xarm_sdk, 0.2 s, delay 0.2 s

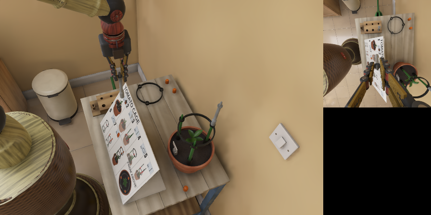R 463 -90 1125, 1 1 -100, 90 -43 1, 16. Base. Camera 104 -633 1838, 42 39 -82, 72 -70 4
arm.set_servo_cartesian([462.7, -89.5, 1124.9, 179.6, -1.0, 64.6])
arm.set_gripper_position(102)
base.move(0.0, 0.0, 0.0)

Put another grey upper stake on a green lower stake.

arm.set_servo_cartesian([457.3, -195.5, 1155.8, 179.7, -0.3, 64.6])
arm.set_gripper_position(0)
base.move(0.0, 0.2, 0.0)
